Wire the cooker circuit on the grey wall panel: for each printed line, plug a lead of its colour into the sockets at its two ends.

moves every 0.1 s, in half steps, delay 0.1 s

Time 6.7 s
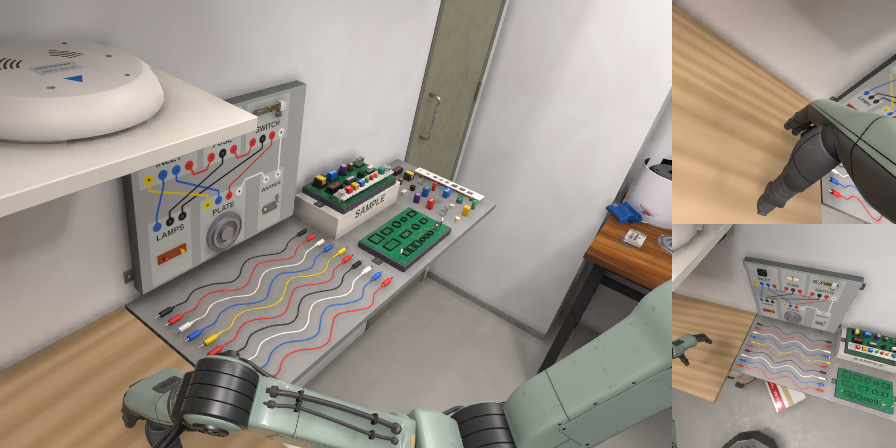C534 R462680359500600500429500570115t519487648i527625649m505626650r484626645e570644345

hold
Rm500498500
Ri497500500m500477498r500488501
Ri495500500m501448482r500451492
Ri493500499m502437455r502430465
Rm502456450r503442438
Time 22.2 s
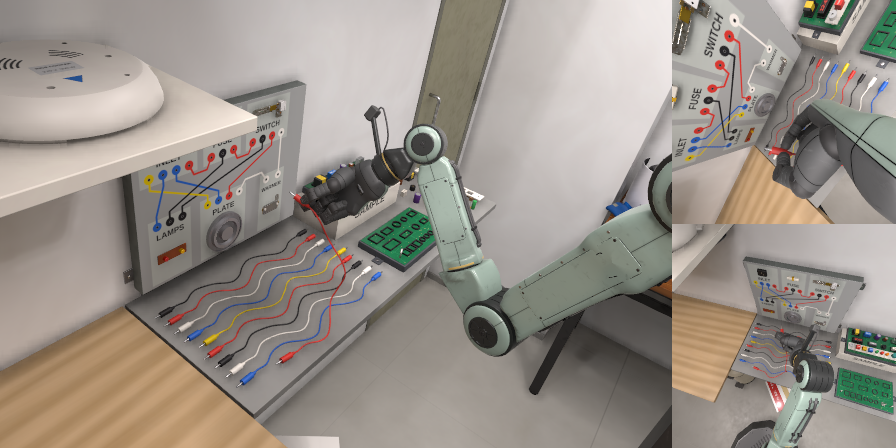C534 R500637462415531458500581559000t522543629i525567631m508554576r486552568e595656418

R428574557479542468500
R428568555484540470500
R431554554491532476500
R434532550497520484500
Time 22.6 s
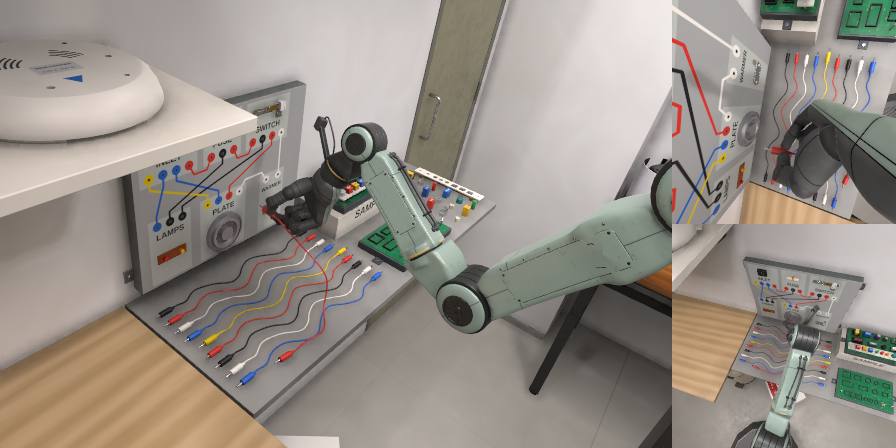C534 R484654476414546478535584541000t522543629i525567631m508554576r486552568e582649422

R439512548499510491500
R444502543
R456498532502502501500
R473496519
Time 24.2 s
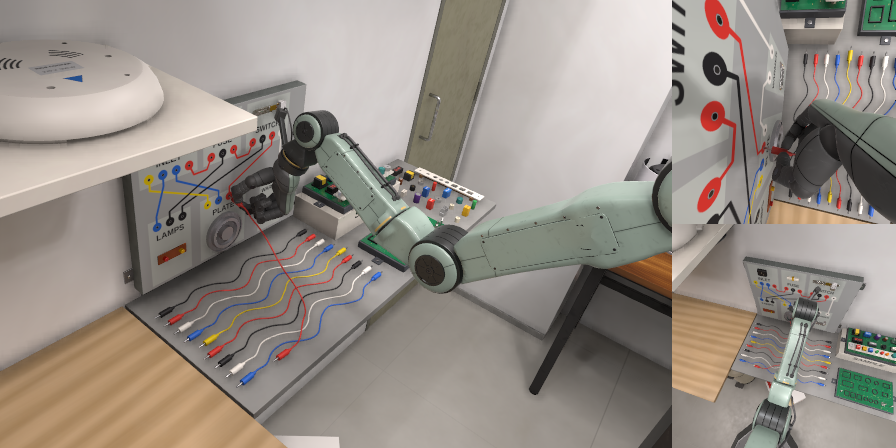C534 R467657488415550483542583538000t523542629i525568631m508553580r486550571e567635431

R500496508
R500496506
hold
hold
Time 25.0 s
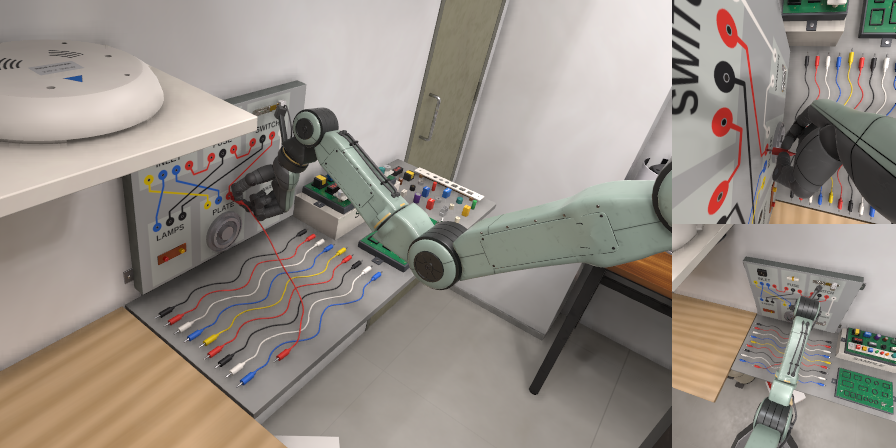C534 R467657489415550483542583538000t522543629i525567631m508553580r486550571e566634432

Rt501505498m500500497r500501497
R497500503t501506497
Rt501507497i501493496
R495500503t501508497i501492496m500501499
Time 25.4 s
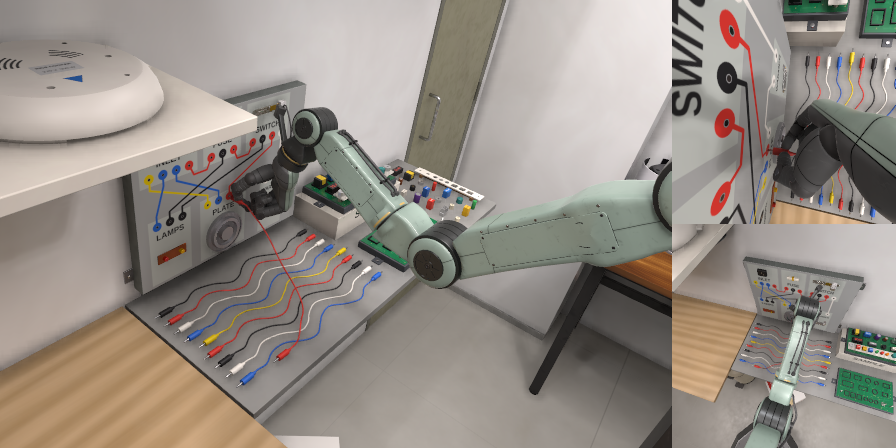C534 R467656490415550483542583538000t522543629i525567631m508553577r486551568e566633432

R494500505t502509496i502491495
R494500505i502490495
R492502506t502510496
hold
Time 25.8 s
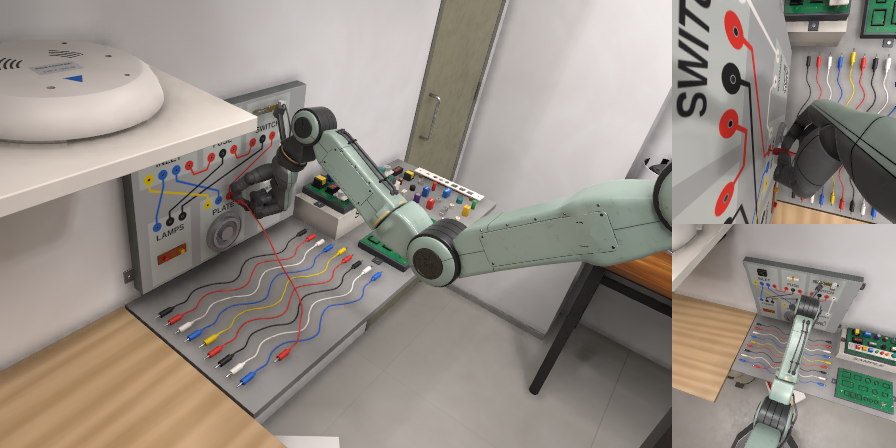C534 R466656490415550483542583538000t521543629i525567631m508554576r486551568e566633432

hold
hold
hold
Rt503516491i503484490m500499501
R497500503t505523486i505477484
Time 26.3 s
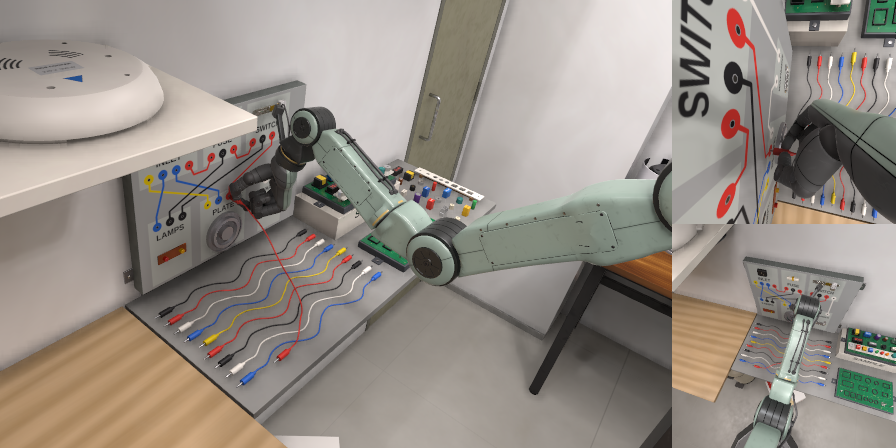C534 R466657490415550483542583538000t521543629i525567631m508554576r486551568e565632433

R494500505t505524485i505476483
R494500505m500500499
R492500506t505525485
R491500508
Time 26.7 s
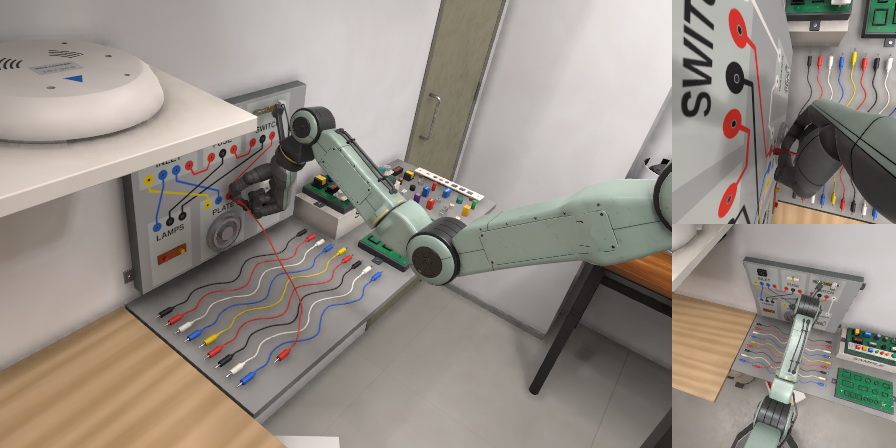C534 R466656490415550483542583538000t521544628i524568631m508553577r486551568e565632433

R489500509
R489500509
R488500511
R486500512
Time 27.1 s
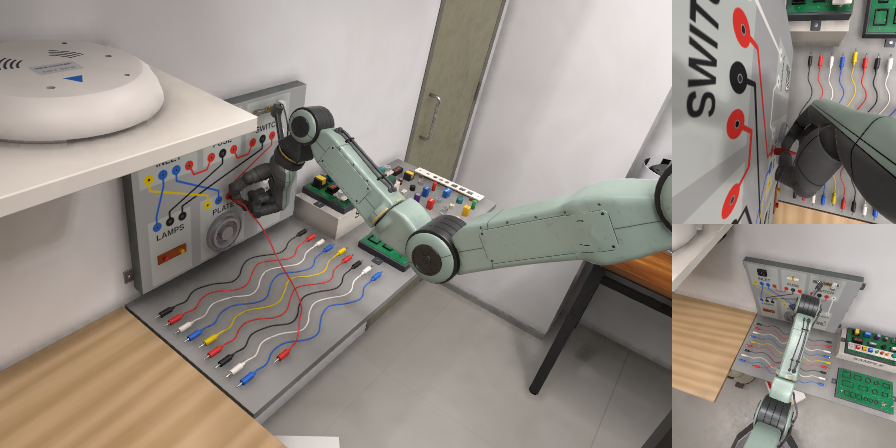C534 R465657491415550483542583537000t520544628i524568632m508554576r486551568e565631433

R483500514
R488500511
R494500506
R499500502
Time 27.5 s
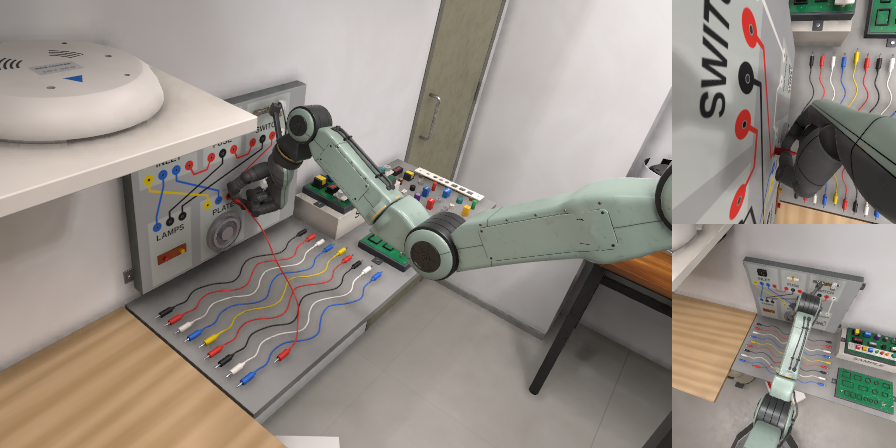C534 R464656491415550483542583537000t519545628i524568632m508554576r486551568e564630434

R500502500
hold
hold
R503500503t506521487i505478484m500500501
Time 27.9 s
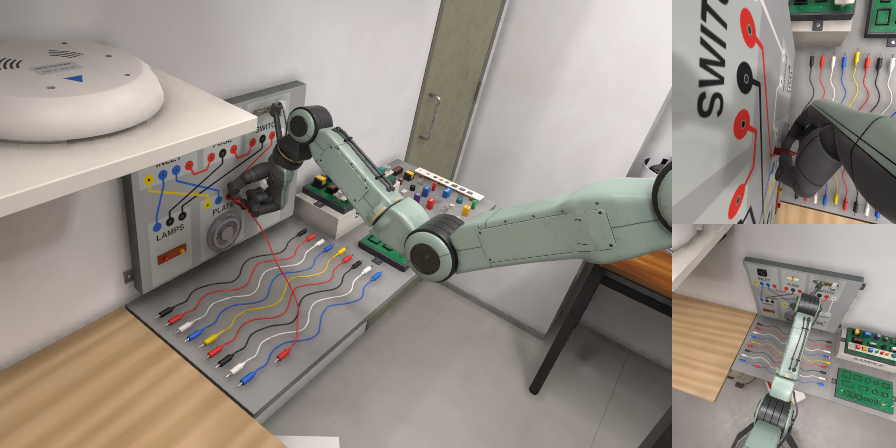C534 R464656491415550484542583538000t520545628i524568632m508554576r486551568e564631433

R508496502t504510494i502489492m500499506r500498505
R523488505t503497499i500503497m500500507r500499506
R543474509t502492501i499509499m500499508r500497509
R575454515t501492501i499509499m500500504r500499508
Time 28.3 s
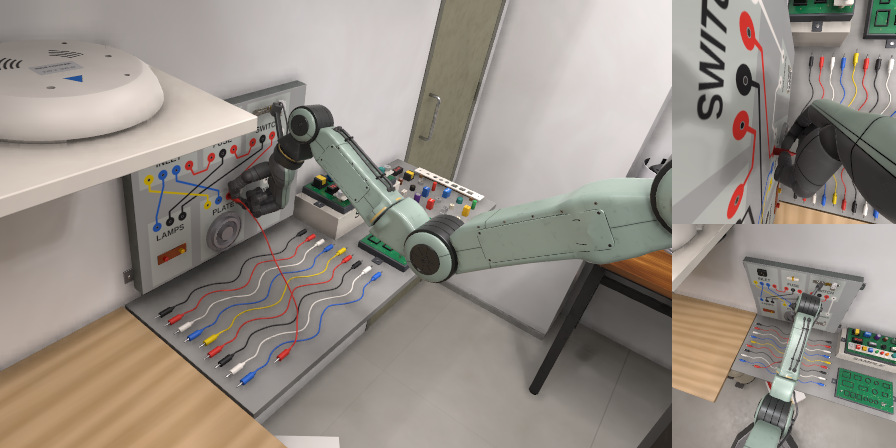C534 R466656491415550483542583538000t522543628i524569631m508553581r486550572e565632434

R593446512502498501500t500494501i499506501m500500503r500499505
R592460495510490503500t500498500m500500503
R581476475519480506500m500500505
R577486463527474508500i500499500
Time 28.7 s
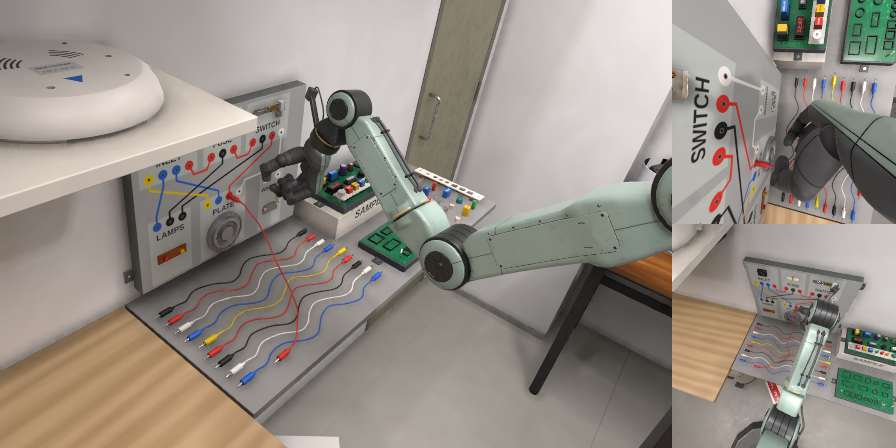C534 R484646494415550483540582542010t522536629i523577630m508552586r486548579e574638434

R576492451532470510500m500500502
R577498442536468511500t500501500
R577500436543466509500
R577500434548466507500
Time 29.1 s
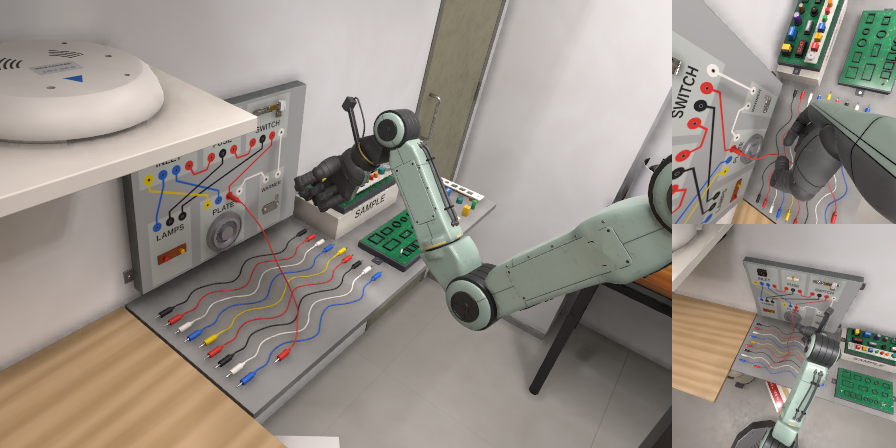C534 R501644484416548477522571567009t522536629i523576630m508552590r486548579e589651424

R570508430549462505500
R553522424548456500500
R527538422544452495500
R493558422537448489500
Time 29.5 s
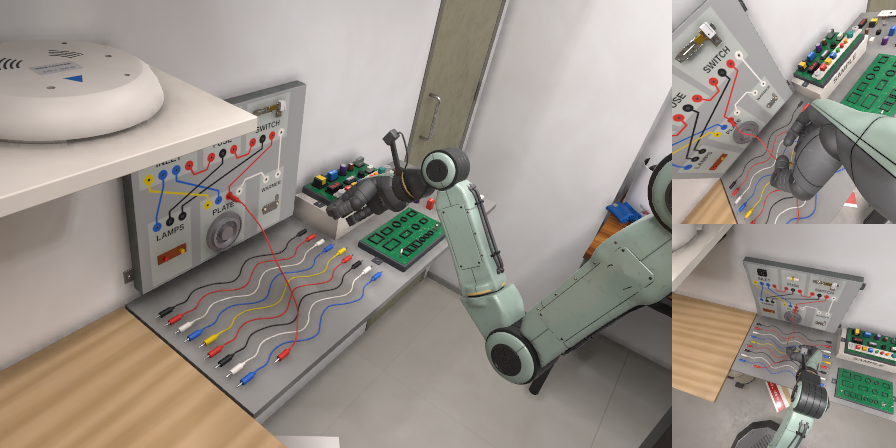C534 R517646469421555472497541591009t522537629i523576630m508552590r486548579e607662406

R471572426532446485500
R462578427530444484500
R463576425529444486500
R463576423531446489500
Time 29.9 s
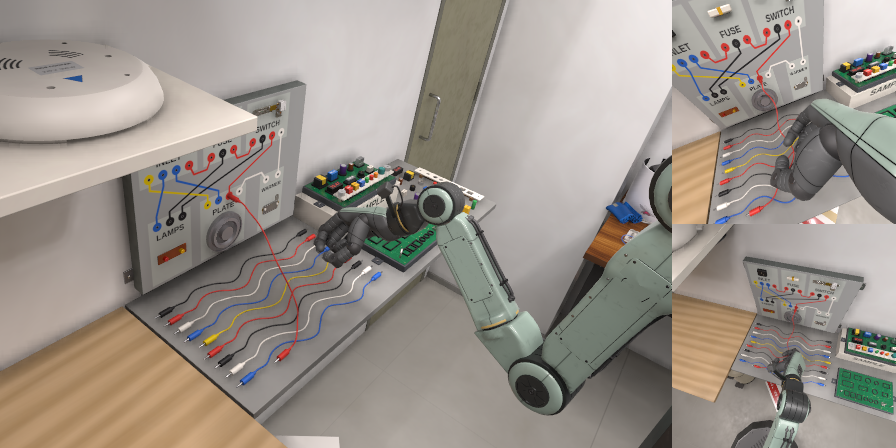C534 R514662451442571460461518590009t522537629i523576630m508552590r486548579e613665396

R465576424530446491500
R465576424530448491500
R471574440525458495500
R485568468513478498500
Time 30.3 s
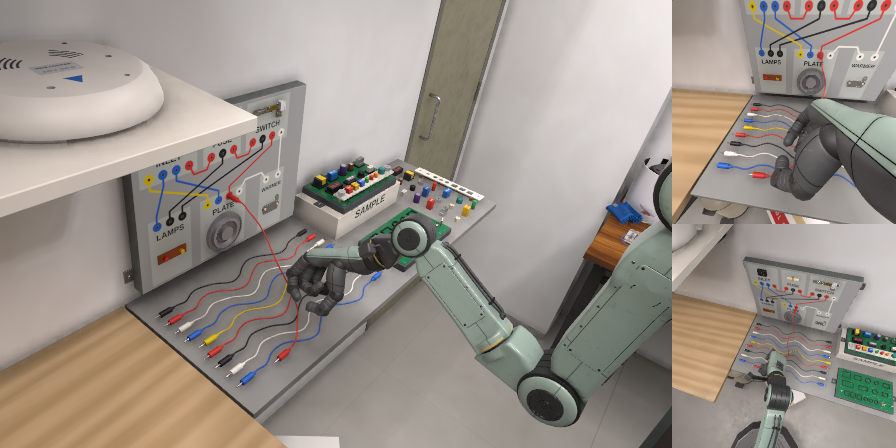C534 R507679434465585460428503569009t522537629i523576630m508552590r486548579e615665391

R497554489
R501534498500498500500
R500516500
hold
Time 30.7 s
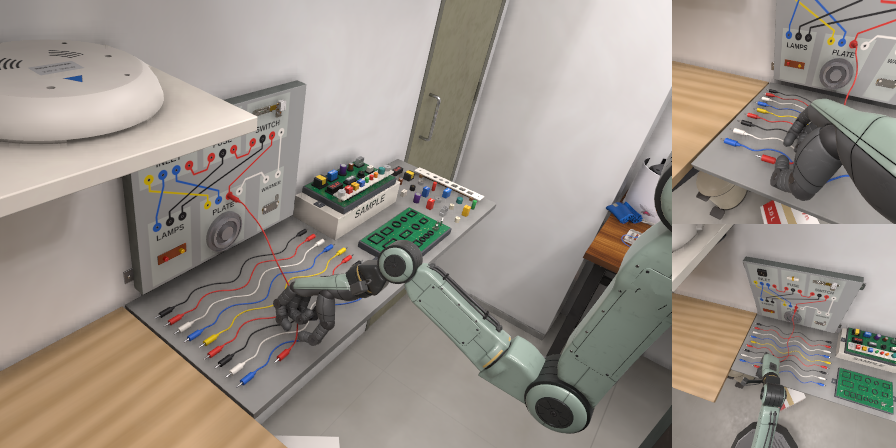C534 R506691430470588462421500561009t522537629i523576630m508552590r486548579e617665389

hold
hold
R493516487505498510500
R489532476511494518500
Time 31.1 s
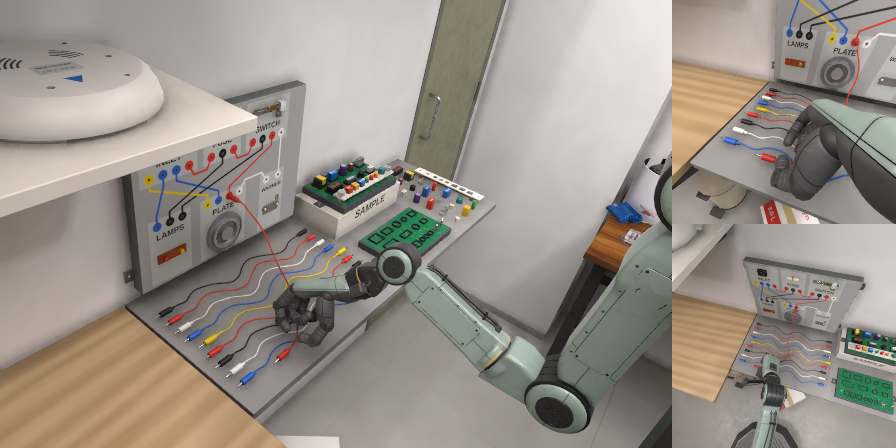C534 R506692430471588462421500561009t522537629i523576630m508552590r486548579e618665389

R493536477512494514500
R497532484508496509500
R502522488500498500500
R509512492494500494500
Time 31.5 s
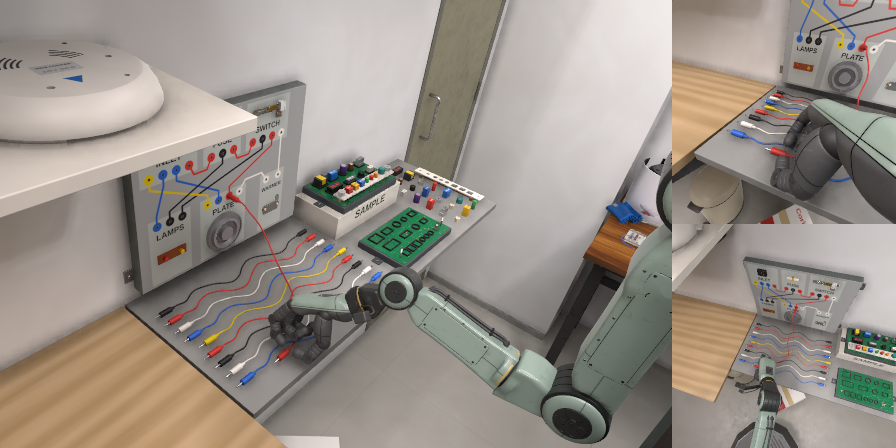C534 R504699425463587467419488557009t522537629i523576630m508552590r486548579e623666385

R511504493491502489500
R511504493491500489500
R508504494494500492500
R506504495496500492500t499499500
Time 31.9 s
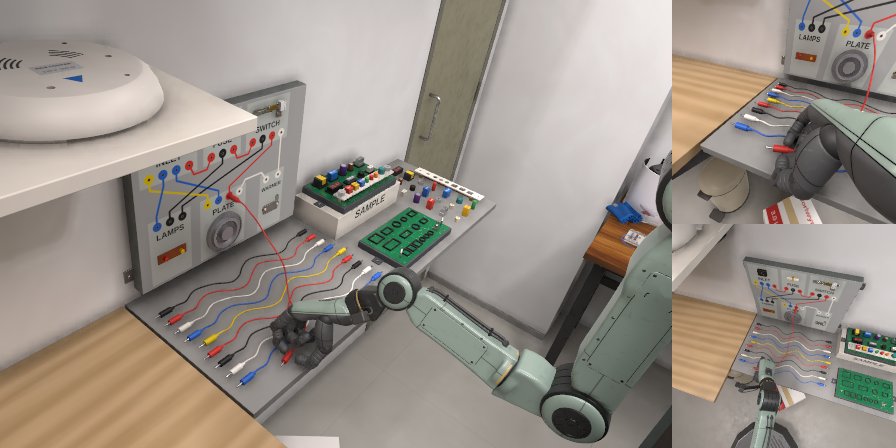C534 R506701424469587462418496558008t523537629i523576630m508552590r486548579e622666385

R503504497
Rt499498501
Rt499497501
hold
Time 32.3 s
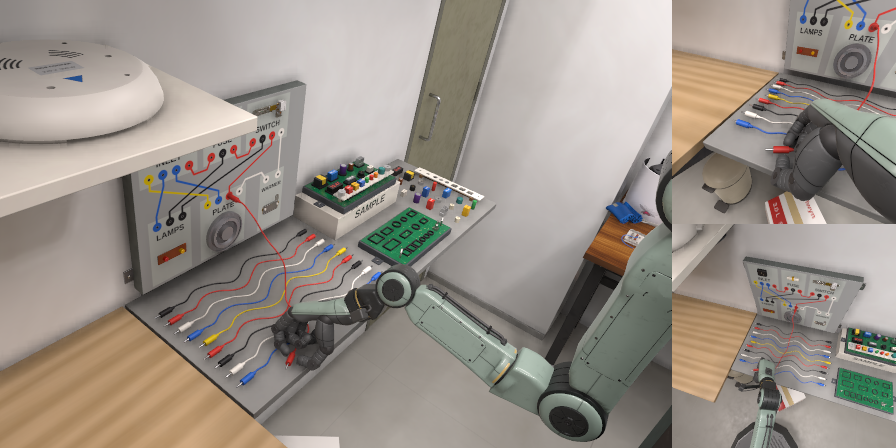C534 R507701423472587461418500558007t523538628i523576630m508552590r486548579e622666386

hold
Rr500500501
hold
Rt499497502
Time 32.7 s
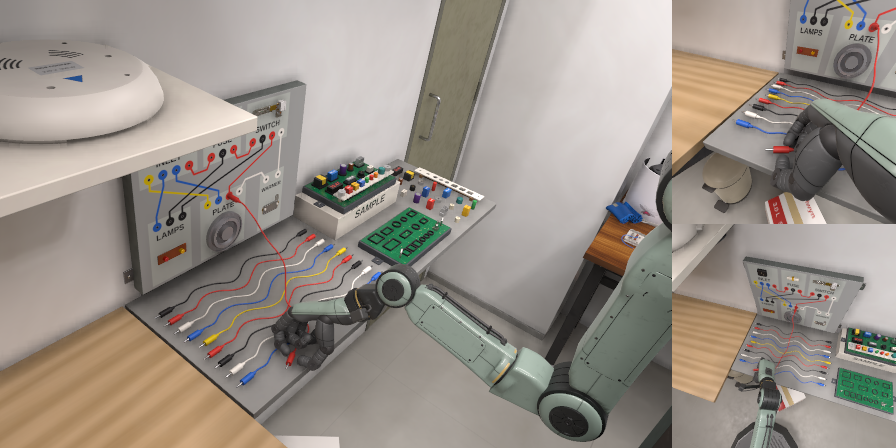C534 R507701423472588461418500558008t523537628i523576630m508552590r486548580e622666386

hold
R498502499500492500500t499501501i500497500
R496504499500478500500t500503500i501495500
R496504501500478500500t500504500
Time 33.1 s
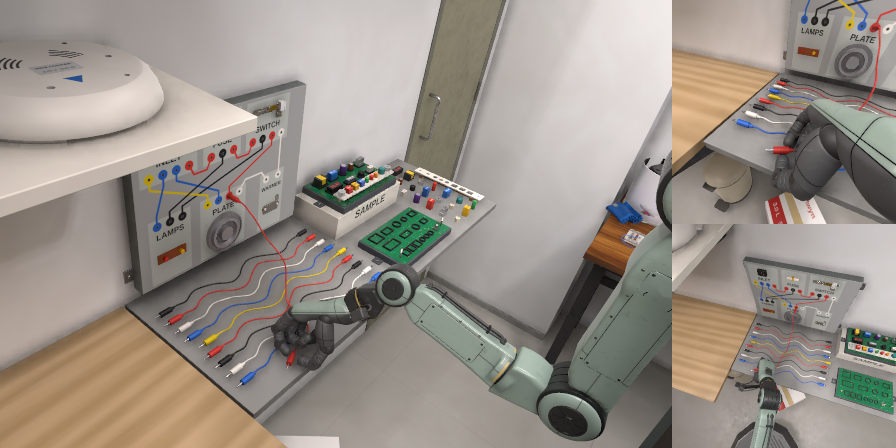C534 R507701423473588460417500556008t522537629i524575630m508552590r486548580e621666386

R497502503499488502500i501495500
R497502501i500495500
Rt499502500i500495500
R500502500500500500500t499499500i500499500r500500499
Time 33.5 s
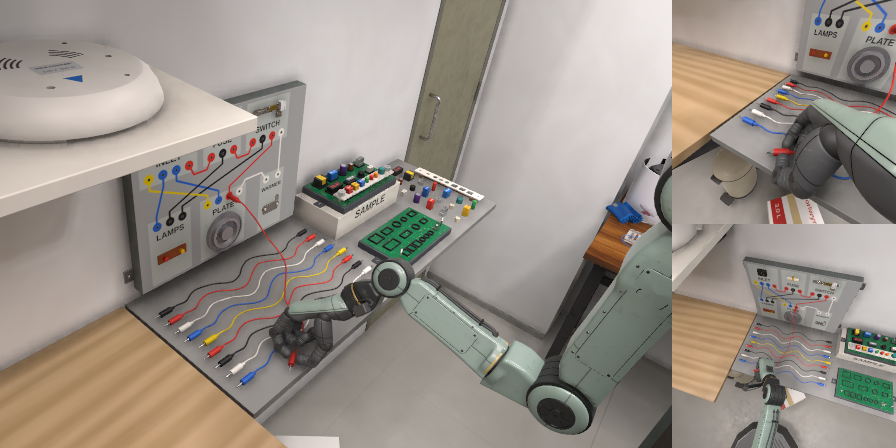C534 R506701423477587457411500546002t523540629i525569631m508552590r486548580e618665389

Rt500502499i501497498m500500499
Rt500505498i501494497m500499496r500500496
Rt500507498i501493497
Rm500500496r500500496
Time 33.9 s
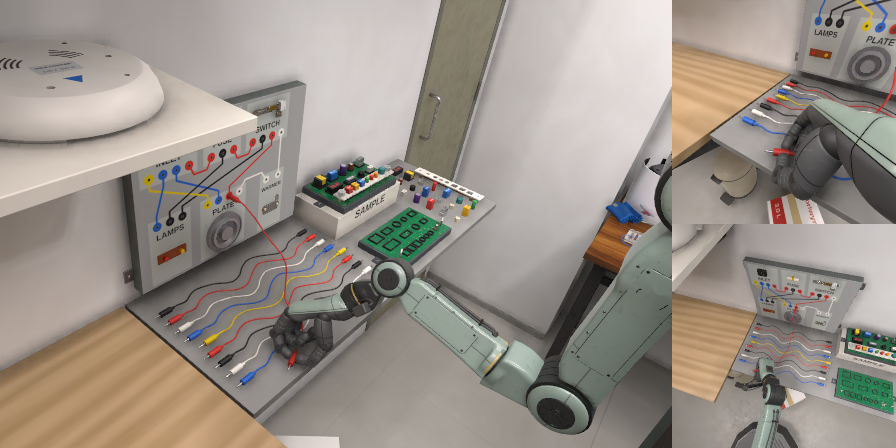C534 R506701423477587457411500546000t523541628i525567630m508552588r486548578e618665389

Rm500500496r500500497
Rt500507497i501494497m500500496r500500497
Rm500500496r500501497
Rm500500496r500501497
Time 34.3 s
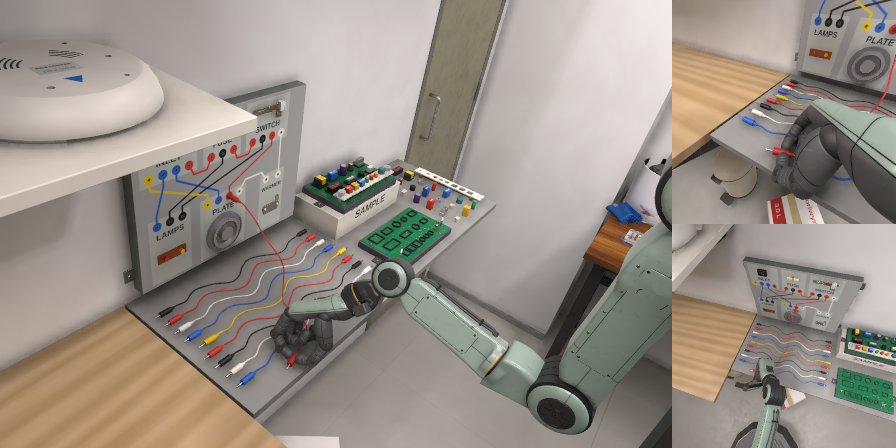C534 R506701423477587457411500546000t523541628i525566630m508552583r487548574e618665389

hold
R501480504498504499500m500500497r500501497
R501452511494508500500
R507432532480518502500t500506498i501495498m500501498r500501497
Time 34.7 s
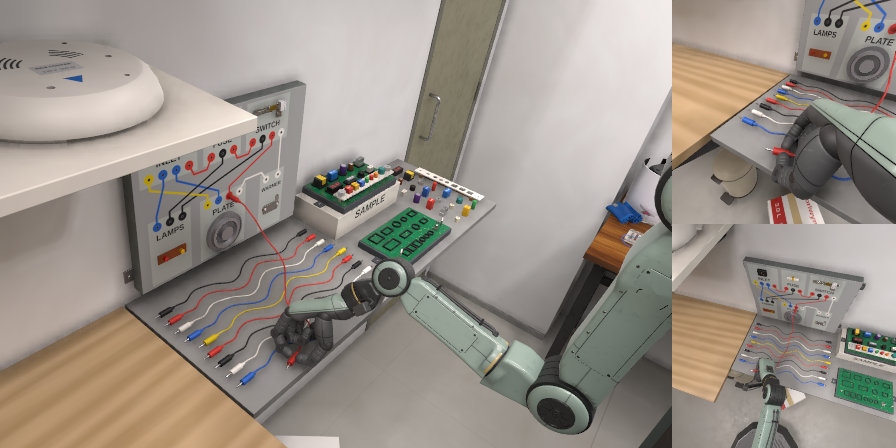C534 R506699423477587457412500548000t523541628i525566630m508552579r486550570e618665389

R514428555465534504500t500504499i501496499r500501498
R518428569455542505500m500502499r500501500
R521428574453544504500t500505498
R520426576453546504500i501495497r500501500
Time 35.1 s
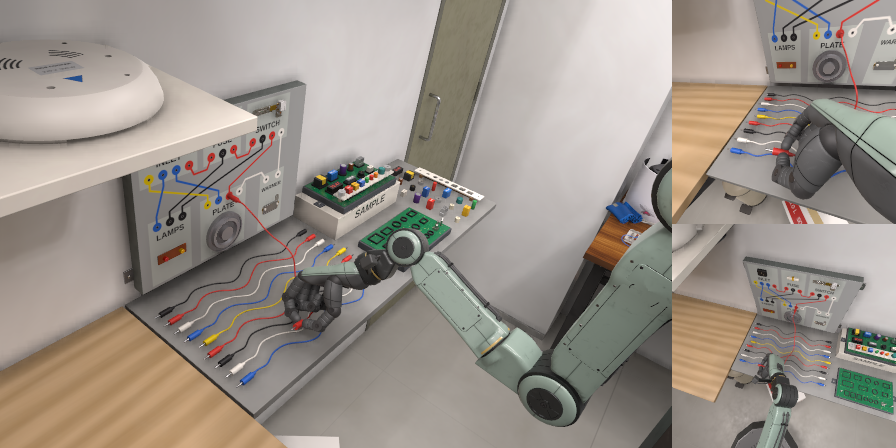C534 R508683433464574444425512565000t523541629i525566631m508553577r486551568e615665392

R519426573453546504500t500506497
R520422571452544506500i501494497
R521422572450542505500
R521422574450542505500
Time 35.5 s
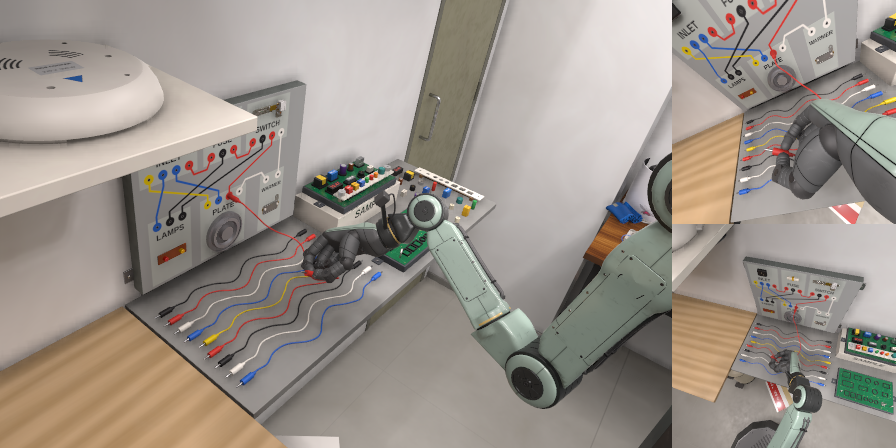C534 R511665449440550438450538578000t523541629i525566631m508554576r486552568e612664400

R519422573451544503500
R515424574449542503500
R510426574449540503500
R497436577446534498500
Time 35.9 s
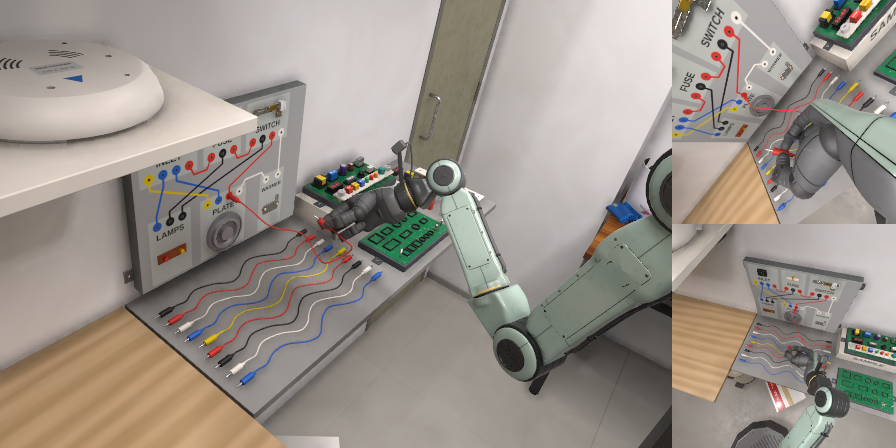C534 R514647466420525446474567570000t523541629i525566631m508554576r486552568e608661411

R484450579441528494500
R470462581440526492500
R461472578439522487500
R458476575442518484500
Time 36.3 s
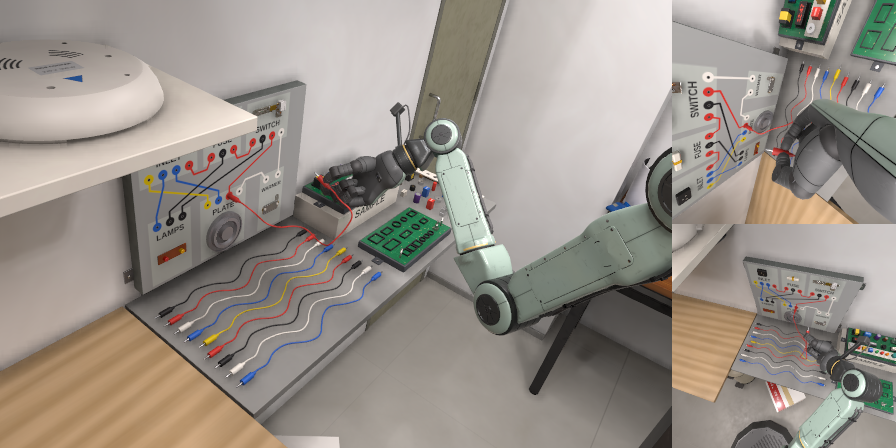C534 R510634485409509460492592538000t523541629i525566631m508554576r486552568e600652430

R459478571448518484500
R456480566458514487500
R447488561474510490500
R443494553489506494500
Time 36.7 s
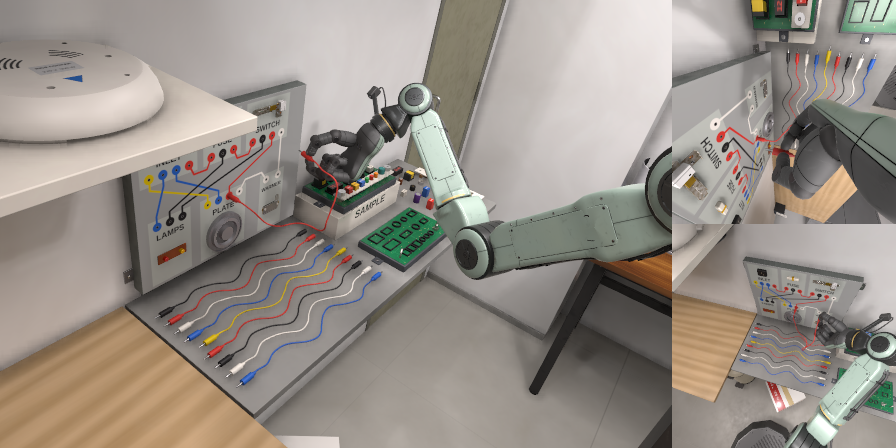C534 R500629501405505468506600499000t523541629i525566631m508554576r486552568e590636448

R446498544497502497500
R460500534
R477502520
R489502509
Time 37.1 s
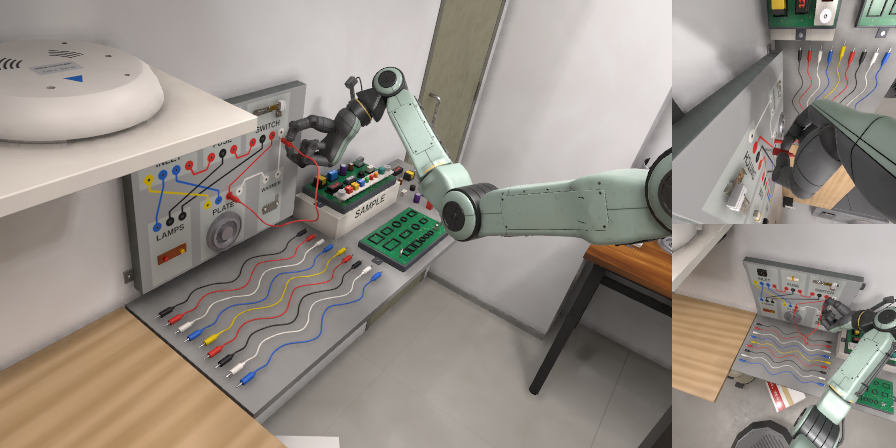C534 R489628511405506470509599492000t523541629i525566631m508554576r486552568e582623456

R497500503502502501500m500500499
R500500500t500504498i500496498
Ri500497499m500499502r500499501
Rm500499503r500499502
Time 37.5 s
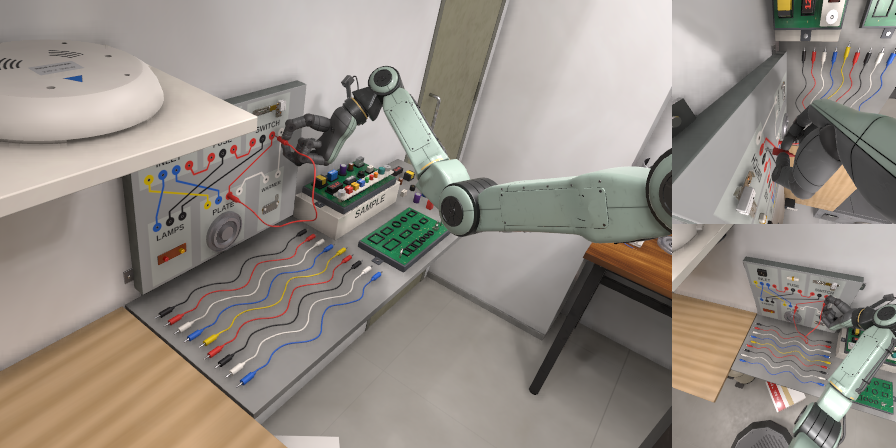C534 R487629512405506470509599493000t523541629i525566631m508554576r486552568e581622457

Rm500499504r500499503
hold
R498500499
R494500498
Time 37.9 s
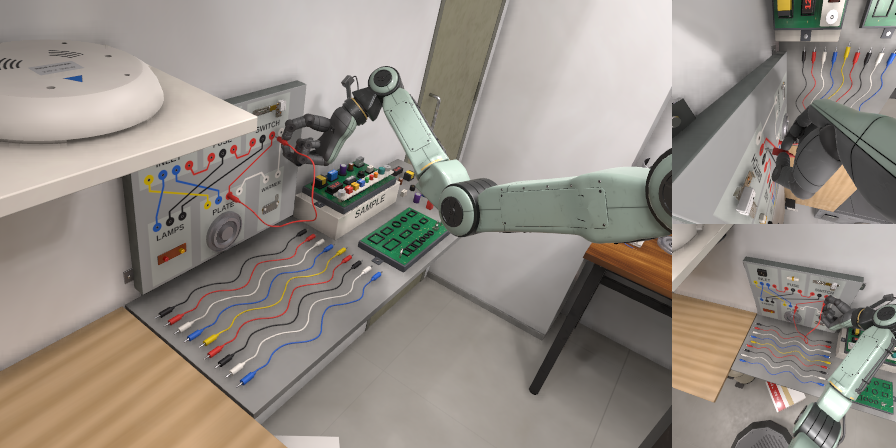C534 R487629512405506470509599493000t523542629i525566631m508553580r486551571e581622457

R492500498
R491502501
R494500506
R501498511
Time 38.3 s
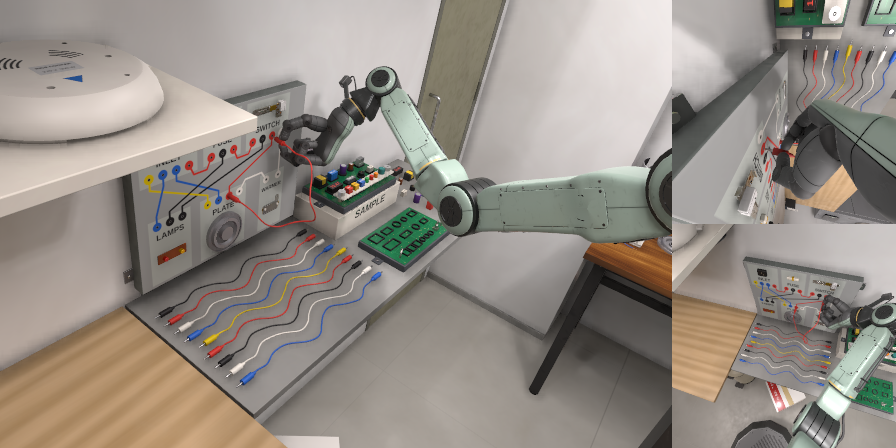C534 R486629512405506470509599493000t523542629i525566631m508553580r486551571e581622457

R505500512
hold
hold
hold
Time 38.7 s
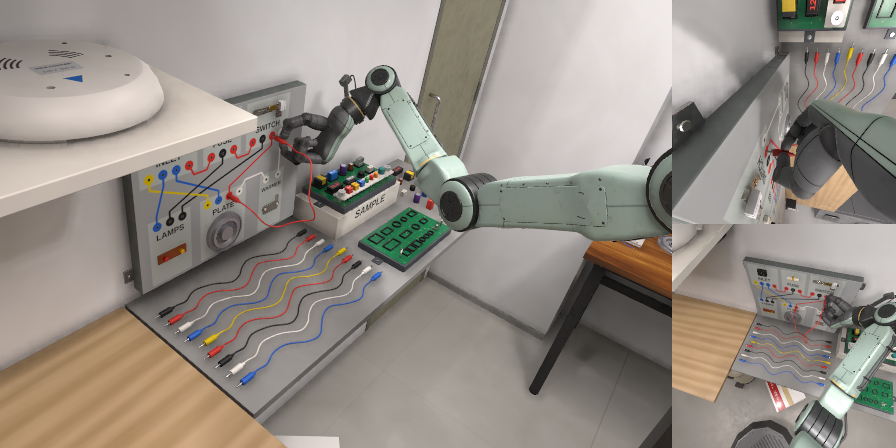C534 R486629514405506470509599493000t522542629i525566631m508553580r486551571e581620458

R497500501i501495497m500500501r500499501
Rt501505498m500500499r500500499
Rm500501498
R497500503m500501497r500501497
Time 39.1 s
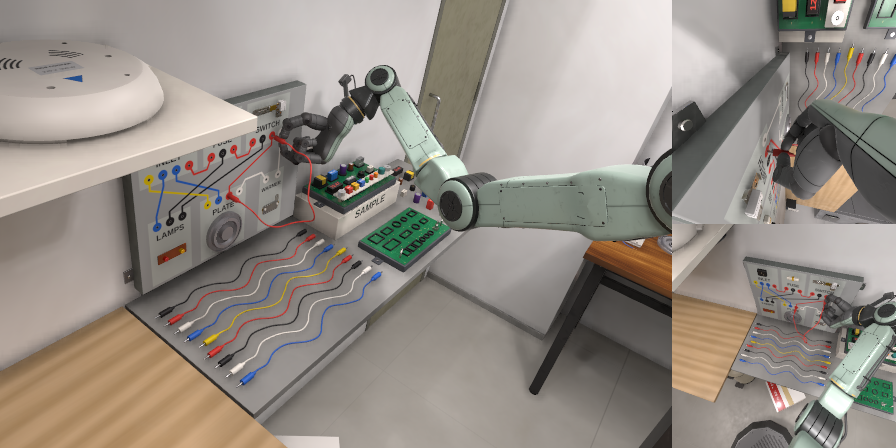C534 R486629514405506470509599493000t522542629i525566631m508553580r486550571e580620458

hold
R497500503t501506498i501494497m500500498
R495500503t501507497i501493496
R494500505t501508497i501492496
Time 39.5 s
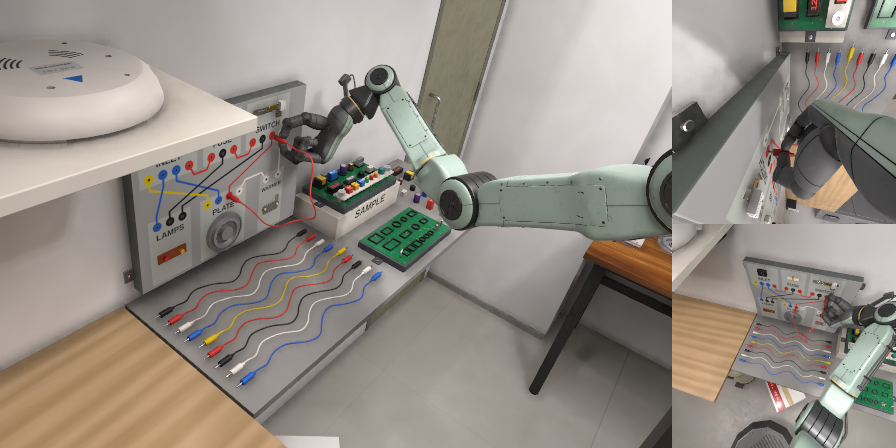C534 R485629514405506470509599493000t522542629i525566631m508554577r486551568e580620458

R494500506t502509496i502491495r500501499
R492500506t502510496i502490495
Ri502490494
Rt502510495
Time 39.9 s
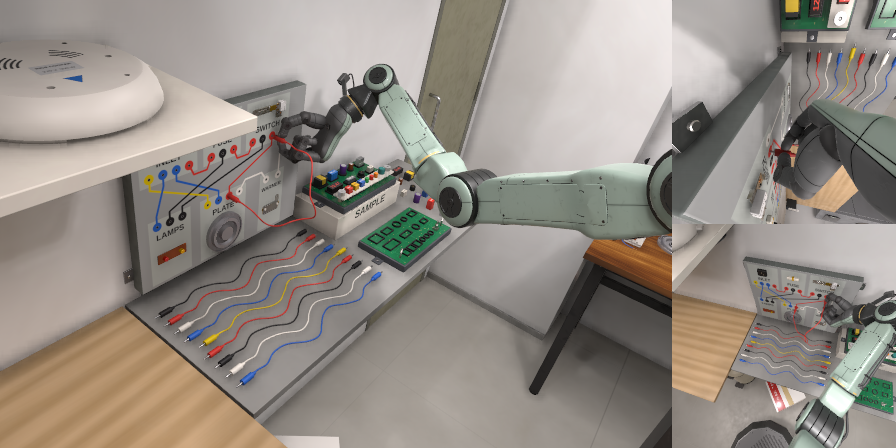C534 R485629515405506470509599493000t521542629i525566631m508554576r486552567e580618459

Ri502489494
hold
Rt502511495
Rt504518491i504482489m500500501r500499501
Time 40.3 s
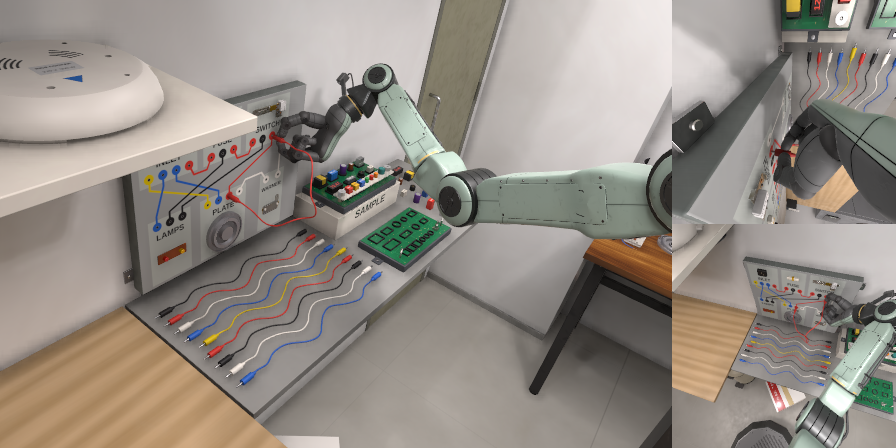C534 R484628515405506470509599493000t521542629i525566632m508554576r486552567e580618459

R497502501t505525486i506476483
R497502503t505526485i506476482
R494502505i506475482m500500499
R494502505i506475481r500501499
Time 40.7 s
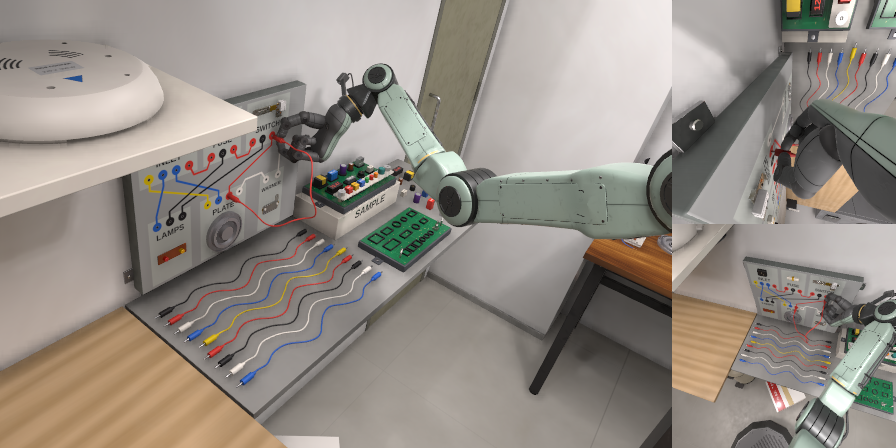C534 R484628515405506470509599494000t521543629i524566632m508554577r486551568e580618459

R492502506
R491502508
R489502509
R488502511
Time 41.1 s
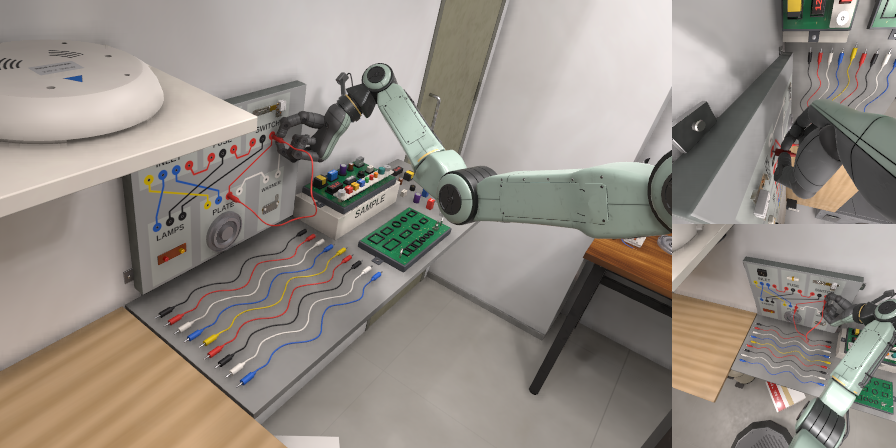C534 R484628515405506470509599493000t521543629i524566632m508553576r486552567e579617459

R486502510
R484502512
R483502514
R489502507
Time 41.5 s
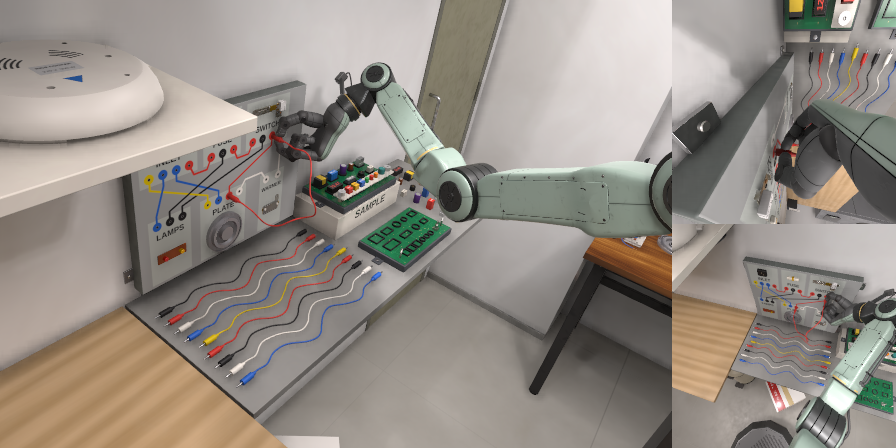C534 R483628516405506470509599493000t520543628i524567632m508553576r486552567e579616460

R498502499
R501502498
hold
hold
